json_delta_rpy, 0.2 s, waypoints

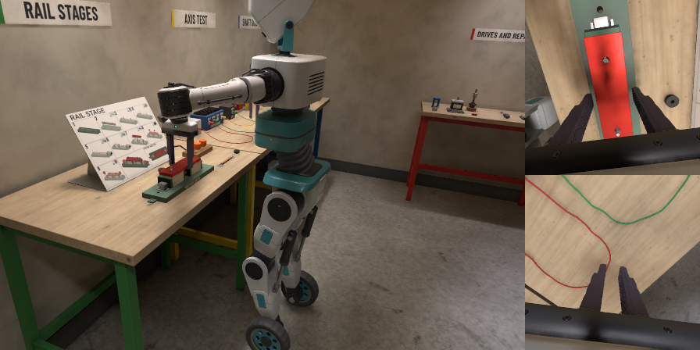R 405 -414 122, 0 0 -100, -77 -64 0, 22. L 345 293 79, 0 0 -100, 100 9 0, 70. Base. Camera -499 1332 588, 40 -83 -38, -89 -45 5

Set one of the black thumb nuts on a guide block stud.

{"right": {"position": {"x": -0.2, "y": 0.1, "z": 0.3}}, "left": {"position": {"x": 0.0, "y": 0.0, "z": 2.0}}}
